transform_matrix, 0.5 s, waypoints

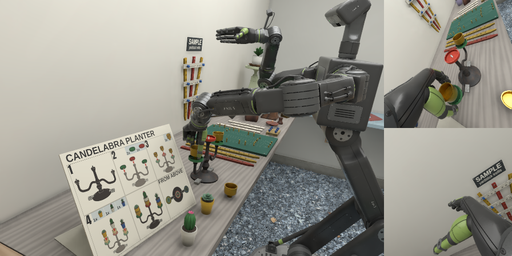R 505 -120 570, 62 75 -24, 78 -61 13, 96, tips 15 -12 123, 21 106 124, 4 106 125, -13 107 122, -28 104 102. L 503 276 150, -1 1 -100, -43 90 1, 56, tips 15 -11 124, 24 -82 126, 6 -83 125, -10 -40 62, -22 -39 57. Base. Camera 296 1258 545, 22 -93 -29, -96 -26 9
right matrix: 0.045 0.782 0.622 0.505 0.265 -0.610 0.747 -0.120 0.963 0.131 -0.235 0.570; gripper: 0.096; thumb: 0.015 -0.012 0.123; index: 0.021 0.106 0.124; middle: 0.004 0.106 0.125; ring: -0.013 0.107 0.122; little: -0.028 0.104 0.102
left matrix: -0.905 -0.426 -0.008 0.503 -0.426 0.905 0.010 0.276 0.003 0.012 -1.000 0.150; gripper: 0.056; thumb: 0.015 -0.011 0.124; index: 0.024 -0.082 0.126; middle: 0.006 -0.083 0.125; ring: -0.010 -0.040 0.062; little: -0.022 -0.039 0.057
base: 0.000 0.000 0.000

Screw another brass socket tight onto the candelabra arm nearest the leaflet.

right matrix: 0.045 0.781 0.622 0.505 0.264 -0.610 0.747 -0.121 0.963 0.131 -0.233 0.569
left matrix: -0.486 -0.874 -0.007 0.505 -0.874 0.486 0.008 0.275 -0.003 0.010 -1.000 0.150; index: 0.023 -0.082 0.126; ring: -0.010 -0.041 0.065; little: -0.021 -0.040 0.060
base: 0.000 0.000 0.001
